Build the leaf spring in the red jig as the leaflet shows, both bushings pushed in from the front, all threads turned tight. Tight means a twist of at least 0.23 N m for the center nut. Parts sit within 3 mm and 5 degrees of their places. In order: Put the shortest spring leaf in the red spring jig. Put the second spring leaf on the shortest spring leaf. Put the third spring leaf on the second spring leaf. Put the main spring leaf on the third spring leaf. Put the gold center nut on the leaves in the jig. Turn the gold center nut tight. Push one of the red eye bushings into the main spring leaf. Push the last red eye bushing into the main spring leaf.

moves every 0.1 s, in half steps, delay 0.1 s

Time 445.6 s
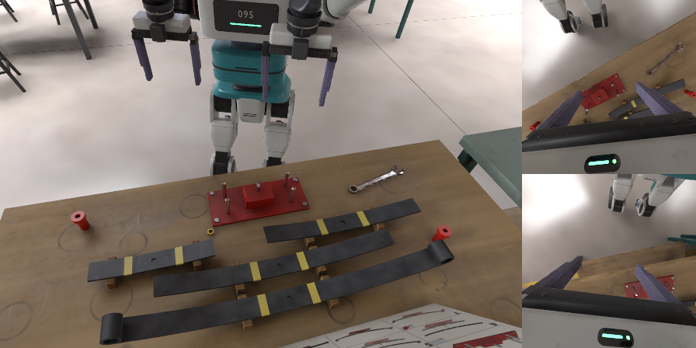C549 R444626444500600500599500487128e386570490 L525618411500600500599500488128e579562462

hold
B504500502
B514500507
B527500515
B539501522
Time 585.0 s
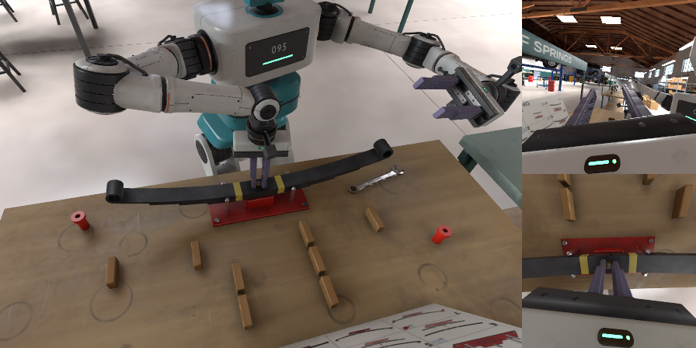C549 R505668385499600499400499496016e435581369 L585589376412475460467472590062e627616475

R502500499500522500500
R500500500500498500500
hold
hold
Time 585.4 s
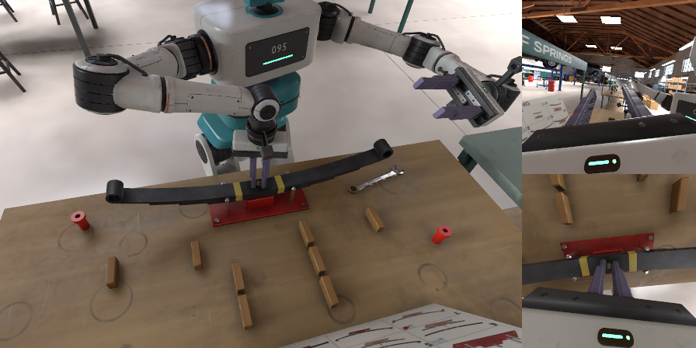C549 R505668385499600499400499501016e435581369 L585589376412475460467472590062e627616475

hold
hold
R500500500500498500522
hold
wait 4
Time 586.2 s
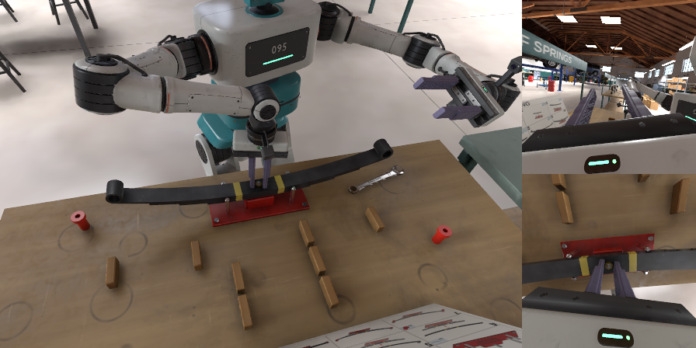C549 R505668385499600499400499501033e435581369 L585589376412475460467472590062e627616475

hold
hold
R500484500 L511520495505494492492
R500468500 L522544491509488485500
R501456502 L532562487514484477500
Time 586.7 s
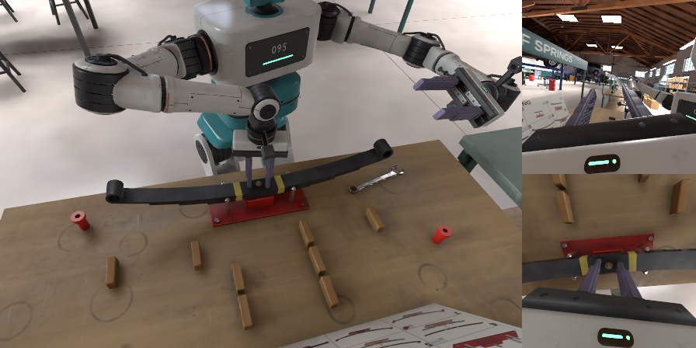C549 R505667384499600499400499500038e434581369 L586590375412478458464472589062e628616476

R501454502 L539578483518480472500
R499460498 L547586480520478471500
R499470498 L548586482520478468500
R500484500 L548586482520476468500
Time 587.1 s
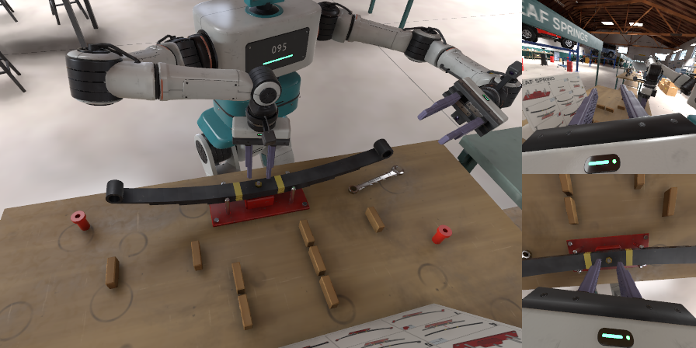C549 R505657385499600499400499500038e433577371 L594607372417500444447470579054e630614481

R500494500 L548586482520476468500e507476522
L549586484520478468500
L552584484520476468500
L550586485520476468500
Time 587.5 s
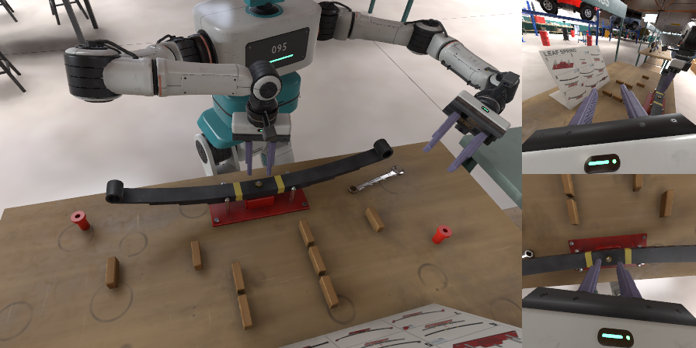C549 R505655385499600499400499500038e432577371 L605626368431528433427474564054e631609485

L550584485520478468500
L548580486521478470500
L545574489521476470500
L539562490520476468500e495458492
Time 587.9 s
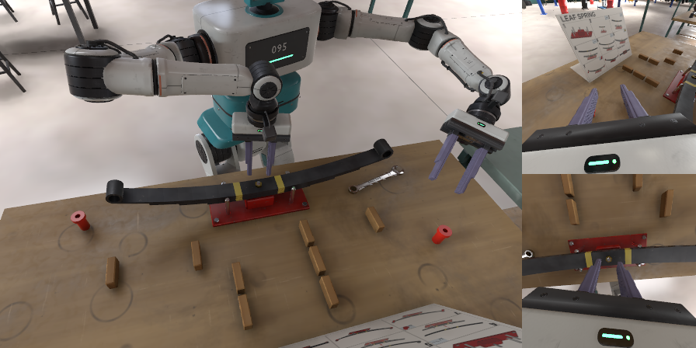C549 R505655385499600499400499500038e432577371 L616644365453553429413484546054e631606485

L532550492519478469500
L530550488512484478500
L527558483507492489500
L519554481504496495500
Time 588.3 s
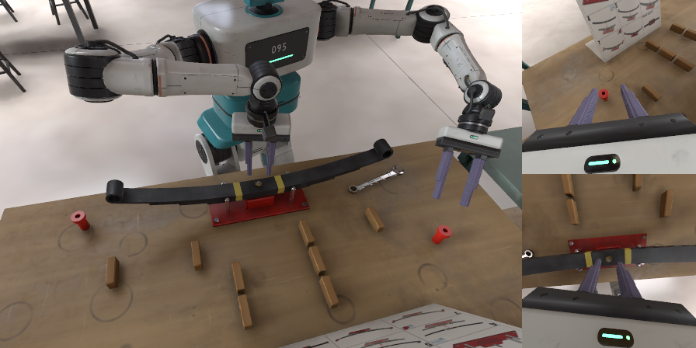C549 R505655385499600499400499500038e432577371 L624657362477569431405499531054e630599482

L508536483
L500518488
L501508494
hold
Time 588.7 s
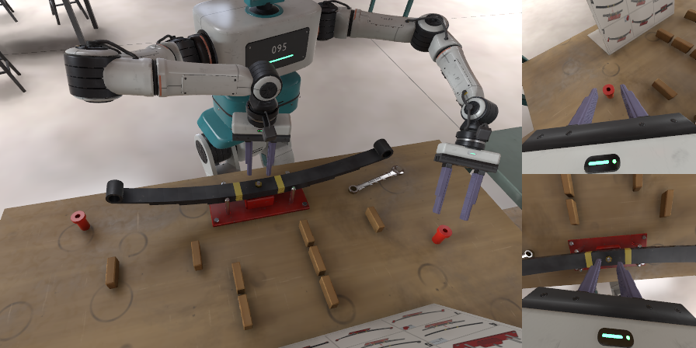C549 R505655385499600499400499500038e432577371 L626666359479571432404500529054e628603477

hold
hold
L500500500
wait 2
L498514489
L497526480
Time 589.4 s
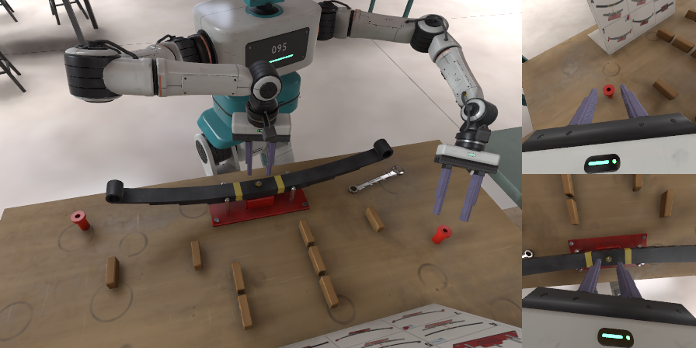C549 R505655385499600499400499500038e432577371 L626666358480571432404500529054e628603477

L496528479
L497522480
L497518483
L495516484
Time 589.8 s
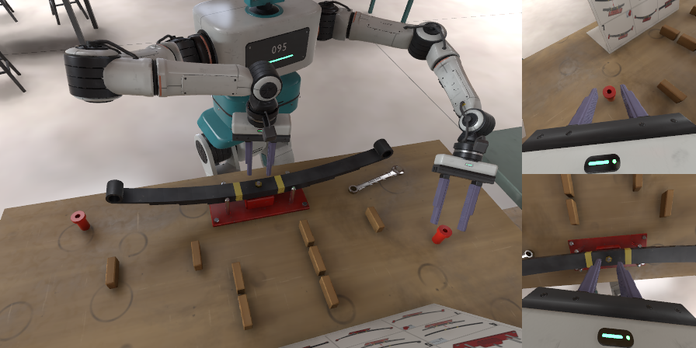C549 R505655385499600499400499500038e432577371 L626671354479571432404500529054e626607472

L498510489
hold
hold
L500500500
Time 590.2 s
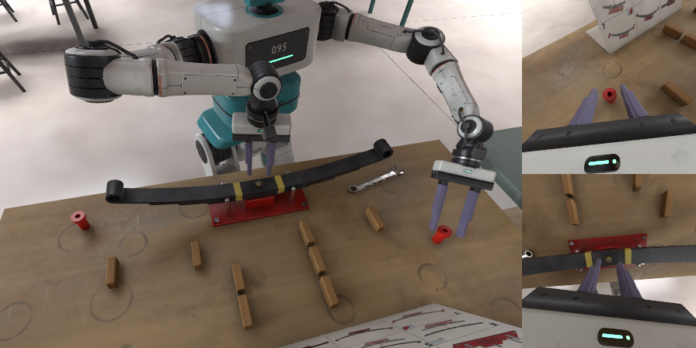C549 R505655385499600499400499500038e432577371 L625674352479571432404500529054e625608469

hold
hold
L500500500500500500460
L500500500500500500460
L500500500500500500460
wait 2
L500500500500500500463
hold
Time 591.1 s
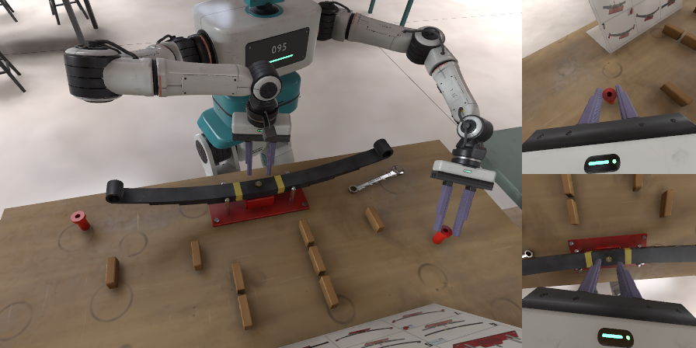C549 R505655385499600499400499500038e432577371 L625674352480571432404500529032e625608469

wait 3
L500478500
L500456500
L500438500
L498428501
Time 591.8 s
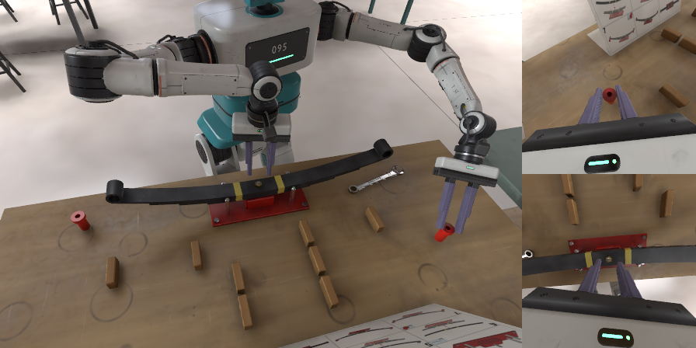C549 R505655385499600499400499500038e432577371 L625669352480571432404500529032e625606470

L500414500e498450504
L500404500
L500402500
L500408500
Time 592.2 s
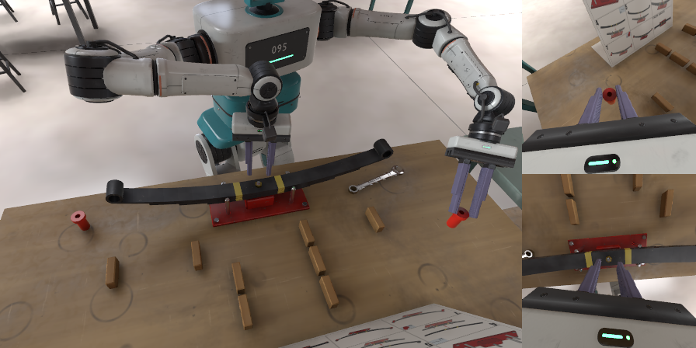C549 R505655385499600499400499500038e432577371 L625651352480571432404500529032e625596471

L500428500
L499450498
L499474498
L500492500
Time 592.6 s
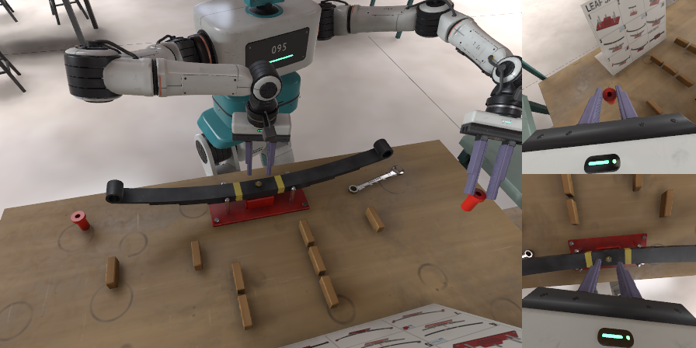C549 R505655385499600499400499500038e432577371 L625634352480571432404500529032e624589471

hold
hold
hold
B493500497
B481500492
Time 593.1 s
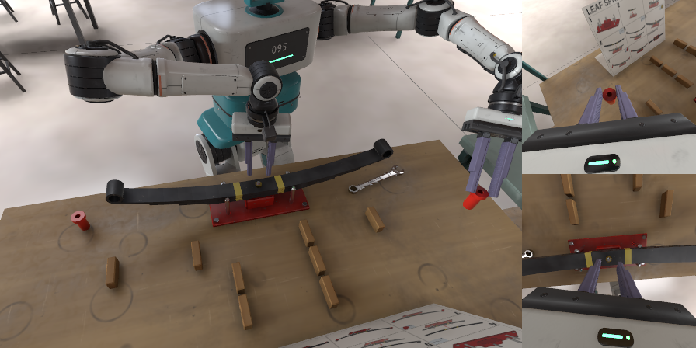C549 R505655385499600499400499500038e432577371 L625633352479571432404500529032e624589471

B467500487
B456501482
B448501478
L500498500 B442501476
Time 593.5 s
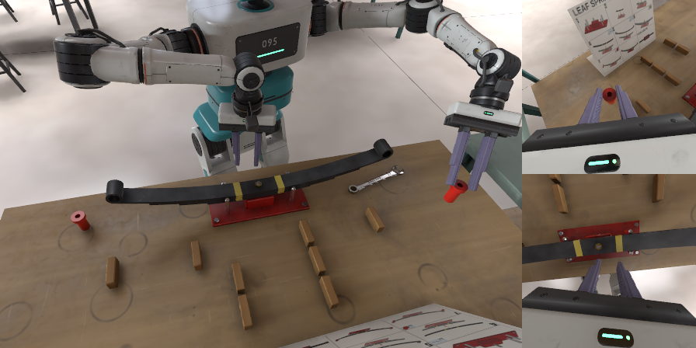C549 R495655395499600500400499504038e422577385 L613633358477571433406500533032e616589477

B439501475
L498498501 B440502475
B443502477
L502502499 B450501480
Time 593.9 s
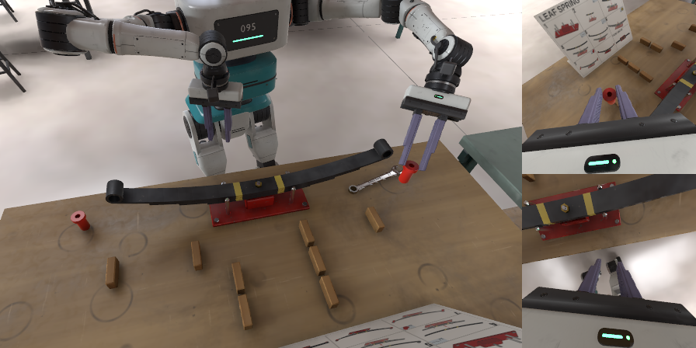C549 R474655419499600499401499512038e401577414 L590633373472571435408500540032e602589491

B459500483
L502502499 B471500487
B483500493
hold
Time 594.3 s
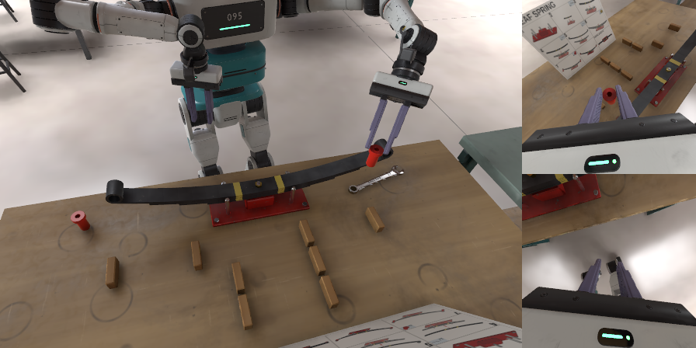C549 R461655437499600499401500517038e388577435 L574633384469571436411501545032e593589502

hold
hold
hold
hold
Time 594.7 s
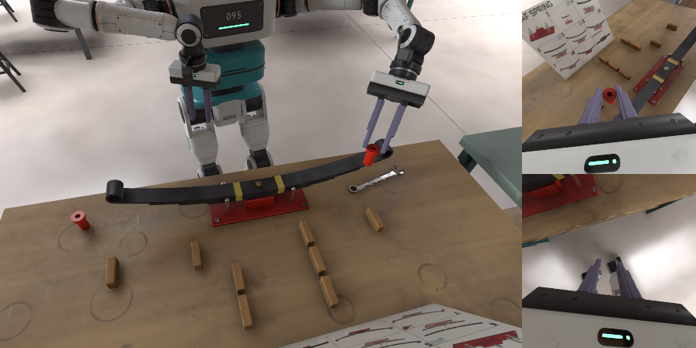C549 R461655438499600499401499517038e387577437 L574634385468571437411500545032e593589503

hold
hold
R481502481500494500516
R460502459500486500500
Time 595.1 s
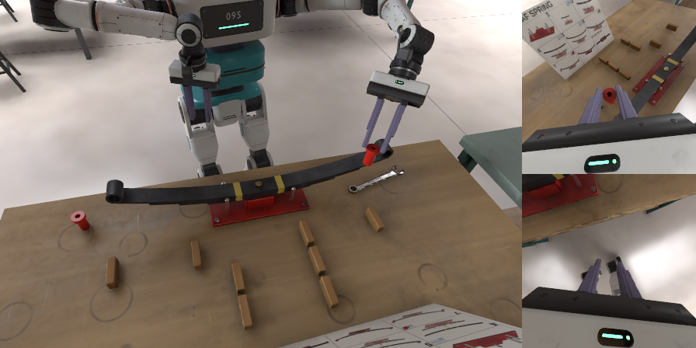C549 R461655438499600499401499517038e387577437 L574633385468571437411500545032e593589503

R444504441500480500500
R434504428500474500500
R428504422500472500500
R425506422500474500500e457526525
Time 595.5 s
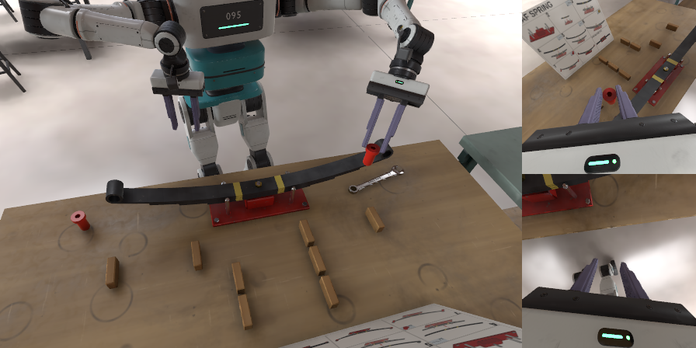C549 R449656426499600500400499502054e376584441 L574633385468571437411500545032e593589503

R427506421500474500500
R427504421498472501500
R426504419498472501500
R427504421498472501500
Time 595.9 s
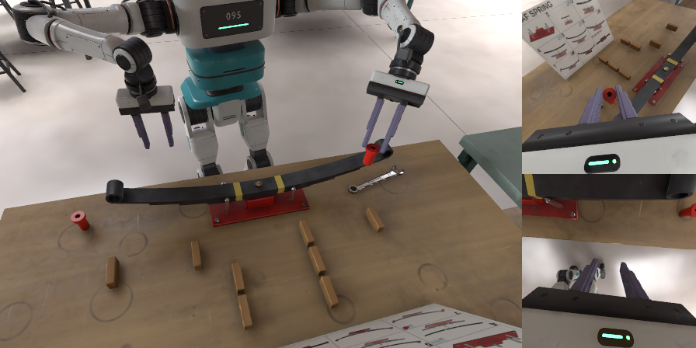C549 R433657408500600500402500482054e368590445 L574633385468571437411500545032e593589503

R427504421498472501500
R427504421498472501500e498502501
R426506419498472501500
R428504418497472499500
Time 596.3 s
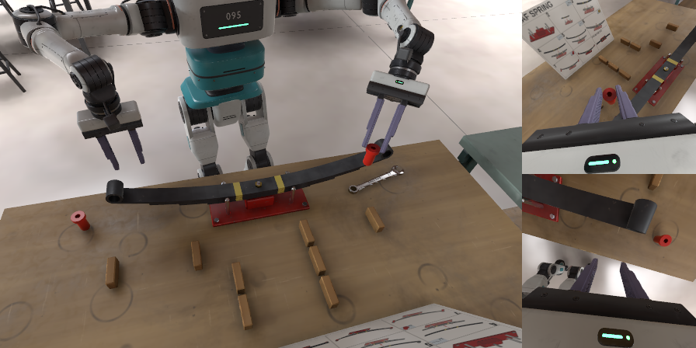C549 R416658391500600501408500461054e366592446 L574633385468571437411500545032e593589503

R429504420498472501500
R429506420498470501500
R433510424497470499500
R440516431497472499500
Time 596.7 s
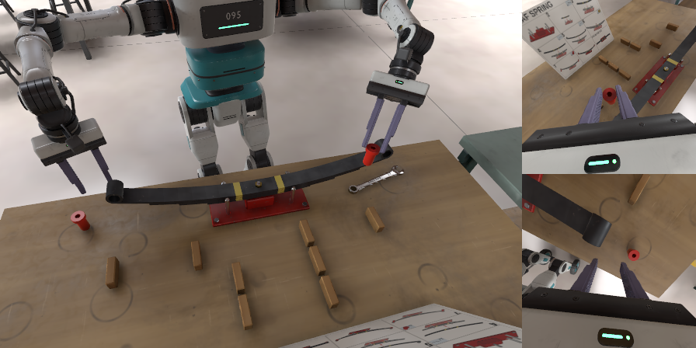C549 R399659373500600501419501442054e370593442 L574633385468571437411500545032e593589503

R457524449497482502500
R476526470
R492518484
R497508492
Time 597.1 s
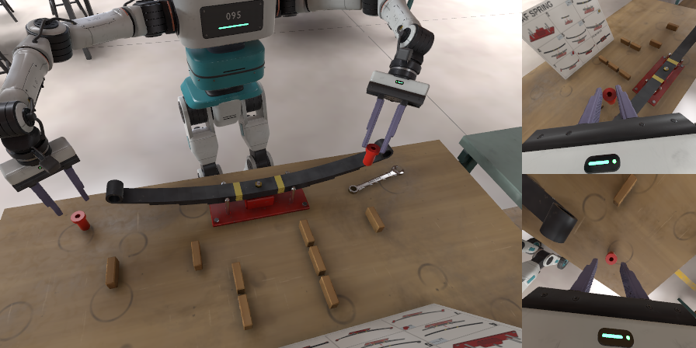C549 R389664363500600501427501432054e377596437 L574633385468571437411500545032e593589503

hold
hold
hold
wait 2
R500518500
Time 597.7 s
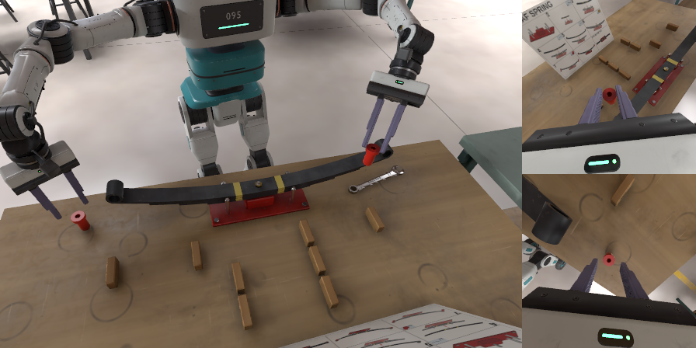C549 R389665362500600500427500432054e377596436 L574633385468571437411500545032e593589503

R501534502
R501538502
R501534502
R498530501
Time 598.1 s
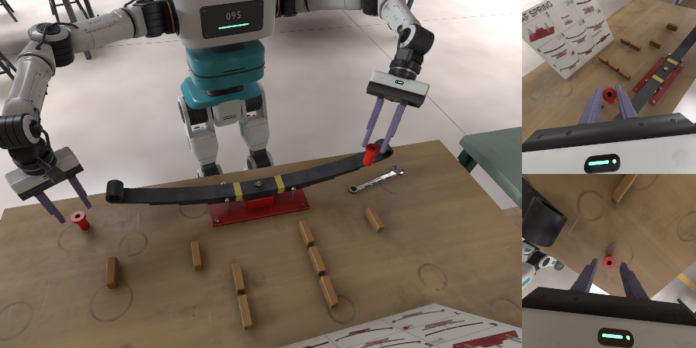C549 R389671362500600500427500432054e377598436 L574633385468571437411500545032e593589503

R498522501
R500514500
hold
hold
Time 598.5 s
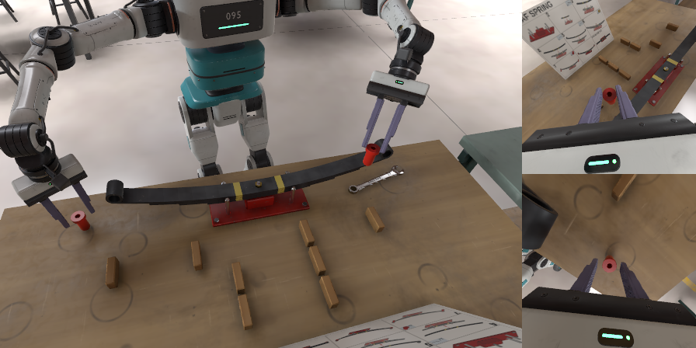C549 R389676362500600500427500432054e377600436 L574633385468571437411500545032e593589503

hold
R500500500
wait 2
R500500500502500499460
R500500500502500499460
R500500500500500500460
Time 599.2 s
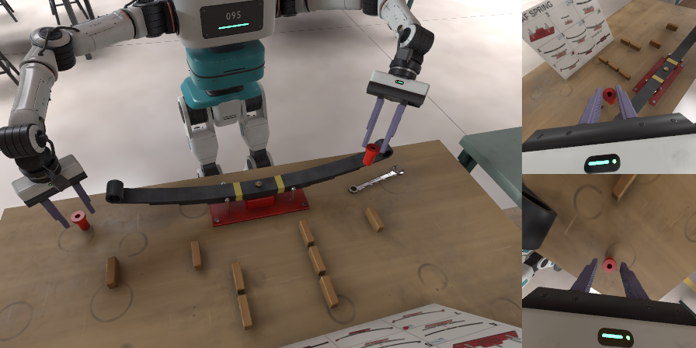C549 R389676362500600500427500432054e377600436 L574633385468571437411500545032e593589503

hold
R500500500500500500463
hold
hold
R500500500
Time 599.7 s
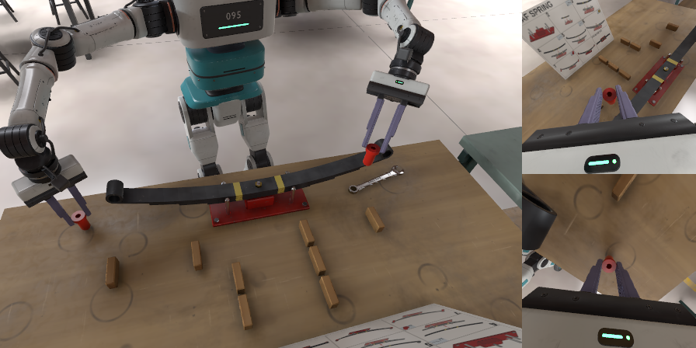C549 R389676362500600500427500432032e377600436 L574633385468571437411500545032e593589503

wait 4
R503478505e496484505 L501486513498514485500
R505456511499502498500 L505474530496532467500
R510458520495510489500 L507474557495546451500
R518472524493520478500 L511482578493556440500
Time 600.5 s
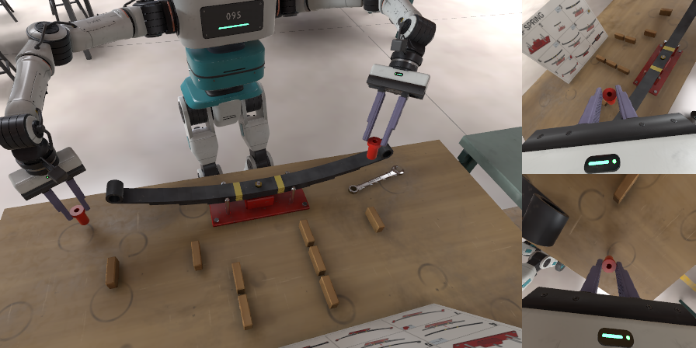C549 R390670364502600499426501433032e375598437 L574630390471574440421516559032e593587504

R520482525492530468500 L513492593493560436500
R524488523489536460500 L516498601494560438500
R526490526488536458500 L516500605496560437500
R526488531488536458500 L516504605496560437500e523492582
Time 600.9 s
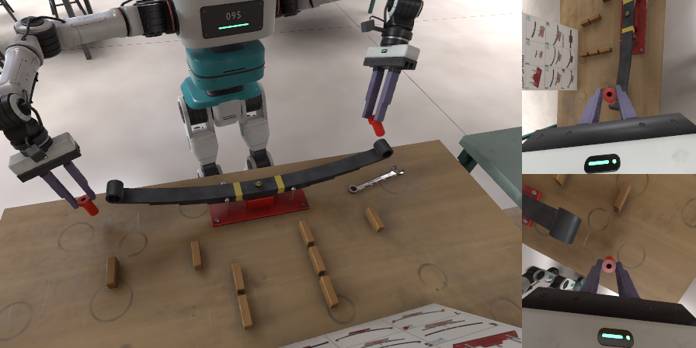C549 R395667369525596488414517451032e362600448 L578628410483582445470549582032e599582519

R526488534487538456500 L516510598496560437500
R526488534489538455500 L515518588496560437500
R526486534490536457500 L515530573495560435500
R525486532488536458500 L514542560495560435500
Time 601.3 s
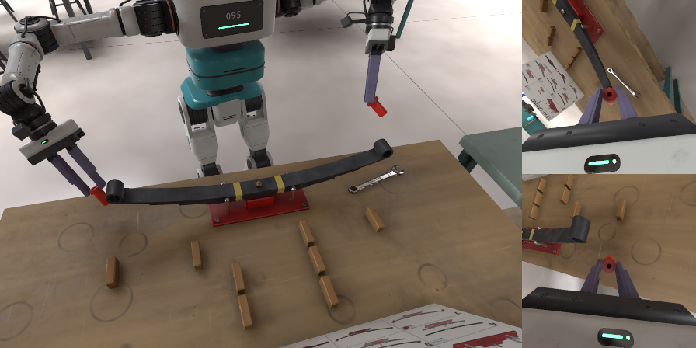C549 R400664376548581468413542474032e349608468 L581631431500583444535552578032e604583537

R523486533488536458500e474546599 L510558543496560437500
R521486534488536458500e483546598 L507570526494560438500
R519484531488536458500 L505568508494560438500
R517486532488536458500 L504558495493556440500
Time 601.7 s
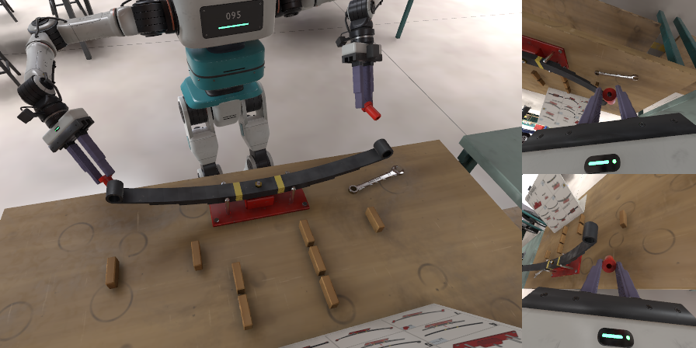C549 R405661384559560445426566492032e343617489 L583644439513577437585525547032e607591549

R516486533488536458500 L506554475495540458500
R515486531486538459500 L509552461498522478500e502500468
R513486525486538459500 L510538456499508491500e499490456
R511484521488536458500 L510516459
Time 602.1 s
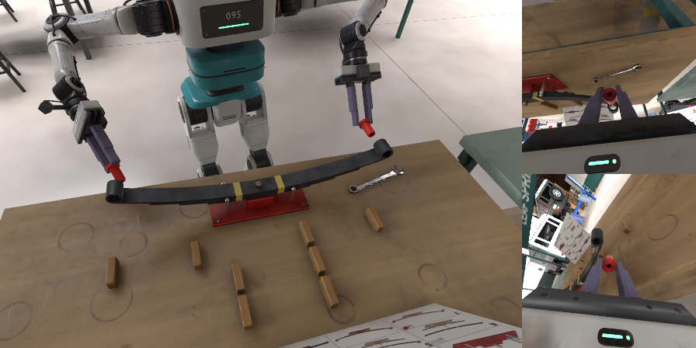C549 R409657391555534424450586503032e343622509 L585656433516571432598500522032e608595547

R508484516488536458500 L506506475
R506484510486538459500 L503500489
R501486506486538459500e496504467 L502500496
R501488502487536461500e495508439
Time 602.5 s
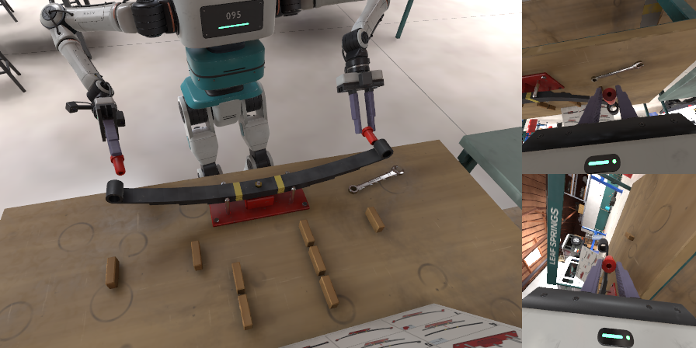C549 R411654394538511408481598504032e343616511 L586657428516571431597500522032e607594541

R515488490490526473500e496500411
R528490478495516484500e501482384
R524494466e509472390
R515498464e512478422
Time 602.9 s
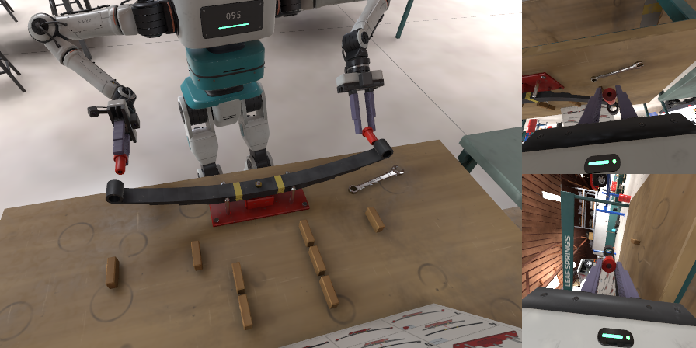C549 R415652391523500403500600500032e342616493 L586657428516571431597500523032e607594541

R507498474e510488456
R504500488 L500498500
hold
R501500497
